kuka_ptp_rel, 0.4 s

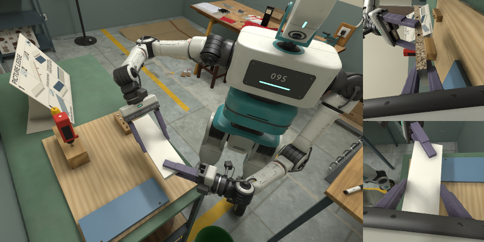R joints -34 71 37 118 -74 75 -35, 366 -331 147, 24 55 -80, 79 -59 -17, 85. L joints 26 -11 -33 73 -97 59 -157, 432 -254 135, -4 -99 -10, -14 10 -98, 18. Torso joints 390. Base. Camera 814 -133 757, -69 -17 -70, -34 93 10

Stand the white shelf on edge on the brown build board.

R: PTP_REL {A1 -0.02, A2 -0.01, A3 -0.11, A4 0.08, A5 -0.21, A6 -0.18, A7 0.01}
R: GRIP(95.8)
L: PTP_REL {A1 0.06, A2 -0.06, A3 0.06, A4 -0.18, A5 0.02, A6 0.02, A7 -0.14}
L: GRIP(0.1)
